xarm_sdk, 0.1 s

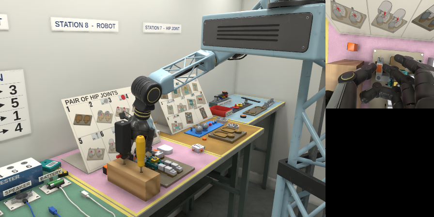R 513 289 55, 22 10 -97, 44 -90 1, 13, tips 0 -20 176, 30 46 178, 0 16 178, -30 -25 119. Camera -384 599 510, 87 -42 -27, -43 -90 1
arm.set_servo_cartesian([513.1, 288.6, 55.0, 179.6, -14.0, 26.2])
arm.set_gripper_position(73)
arm.move_thumb(0.0, -19.9, 176.1)
arm.move_index(30.3, 46.5, 178.0)
arm.move_middle(0.0, 16.5, 178.4)
arm.move_ring(-30.3, -25.2, 118.8)

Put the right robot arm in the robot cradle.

arm.set_servo_cartesian([512.9, 288.4, 51.3, 179.6, -14.0, 26.2])
arm.set_gripper_position(0)
arm.move_thumb(0.0, -10.4, 172.6)
arm.move_index(30.3, 46.9, 178.0)
arm.move_middle(0.0, 2.8, 172.6)
arm.move_ring(-30.3, -25.2, 118.6)
